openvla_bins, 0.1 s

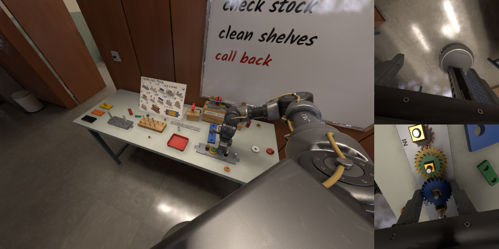R 218 165 810, 0 69 72, 35 -68 65, 50. L -573 135 263, 0 70 72, 88 -34 33, 110. Base. Head -28 46. Camera 752, 0 -70 -72

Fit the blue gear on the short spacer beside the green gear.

128 129 129 128 128 128 93 128 128 128 128 128 128 255 128 128 128 128 128
